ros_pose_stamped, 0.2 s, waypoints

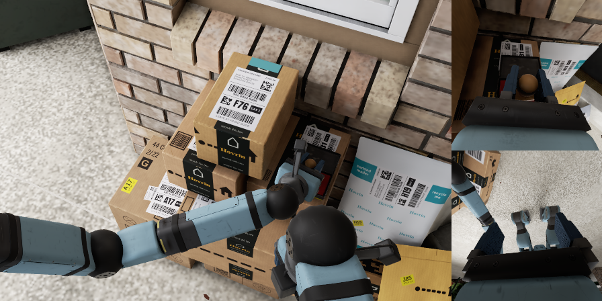R 562 19 1001, 0 0 -100, 0 -100 0, 94. L 791 370 691, 74 56 -37, 60 -80 0, 30. Camera 395 -155 1674, 18 54 -82, 94 -35 -2
right_pose: {position: {x: 0.5624, y: 0.0192, z: 1.0011}, orientation: {x: -1.000, y: 0.000, z: 0.000, w: 0.000}}
right_gripper: {position: 0.0940}
left_pose: {position: {x: 0.7911, y: 0.3697, z: 0.6915}, orientation: {x: -0.786, y: -0.262, z: -0.531, w: 0.178}}
left_gripper: {position: 0.0301}

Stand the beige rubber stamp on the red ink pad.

right_pose: {position: {x: 0.5628, y: 0.0193, z: 1.0009}, orientation: {x: -1.000, y: 0.000, z: 0.000, w: 0.000}}
left_pose: {position: {x: 0.7905, y: 0.3705, z: 0.6903}, orientation: {x: -0.786, y: -0.262, z: -0.531, w: 0.178}}
left_gripper: {position: 0.0601}
